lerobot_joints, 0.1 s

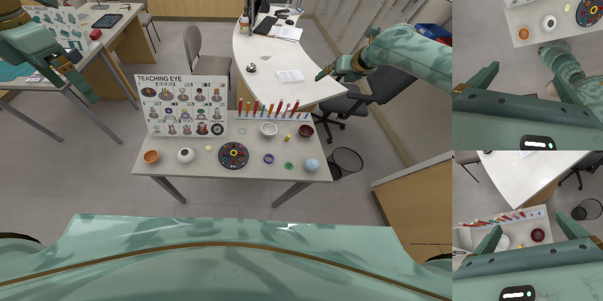R joints 86 50 -88 69 90 -61 41, 660 -395 310, 58 0 -82, 0 -100 0, 110. L joints 134 69 -115 111 149 -121 57, 384 362 446, 0 0 -100, -42 -91 0, 110. Torso joints 465. Base. Camera 99 3 667, 52 2 -86, 4 -100 0
{"right_j1.pos": 86.4, "right_j2.pos": 49.8, "right_j3.pos": -88.5, "right_j4.pos": 68.7, "right_j5.pos": 90.5, "right_j6.pos": -61.5, "right_j7.pos": 40.7, "right_grip.pos": 100, "left_j1.pos": 133.6, "left_j2.pos": 68.8, "left_j3.pos": -115.3, "left_j4.pos": 110.9, "left_j5.pos": 149.0, "left_j6.pos": -120.6, "left_j7.pos": 56.7, "left_grip.pos": 100, "t1.pos": 465.0, "forward.pos": 0.0, "left.pos": 0.0, "turn_left.pos": 0.0}

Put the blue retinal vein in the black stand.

{"right_j1.pos": 85.8, "right_j2.pos": 50.5, "right_j3.pos": -86.5, "right_j4.pos": 70.0, "right_j5.pos": 89.6, "right_j6.pos": -62.6, "right_j7.pos": 41.4, "right_grip.pos": 100, "left_j1.pos": 133.6, "left_j2.pos": 69.4, "left_j3.pos": -114.1, "left_j4.pos": 111.5, "left_j5.pos": 149.6, "left_j6.pos": -121.7, "left_j7.pos": 57.8, "left_grip.pos": 100, "t1.pos": 446.5, "forward.pos": 0.0, "left.pos": 0.2, "turn_left.pos": 0.0}
